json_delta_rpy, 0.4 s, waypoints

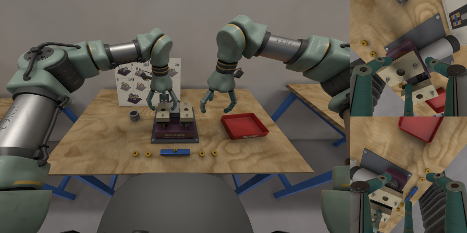R 480 -159 216, 1 0 -100, -100 -1 -1, 84, tips 0 -50 147, 43 25 146, -43 25 146. L 531 54 182, 0 0 -100, 100 0 0, 80, tips 0 48 146, 42 -24 147, -42 -24 146. Base. Head 0 45. Camera 108 -1 529, 70 0 -71, 0 -100 0

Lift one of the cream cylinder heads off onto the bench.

{"right": {"position": {"x": 0.3, "y": -0.5, "z": 1.5}, "thumb": {"thumb_x": 0.0, "thumb_y": 0.1, "thumb_z": -0.1}, "index": {"index_x": 0.6, "index_y": 0.5, "index_z": -0.3}, "middle": {"middle_x": 0.0, "middle_y": 0.5, "middle_z": -0.2}}, "left": {"position": {"x": -1.2, "y": 0.7, "z": -21.1}, "rotation": {"roll": -0.2, "pitch": -0.2, "yaw": 0.4}, "grip": 0.32, "thumb": {"thumb_x": 0.0, "thumb_y": -13.4, "thumb_z": -1.4}, "index": {"index_x": -14.4, "index_y": 8.5, "index_z": -1.9}, "middle": {"middle_x": 14.5, "middle_y": 8.5, "middle_z": -1.9}}, "head": {"pan": 0.1, "tilt": -0.1}}
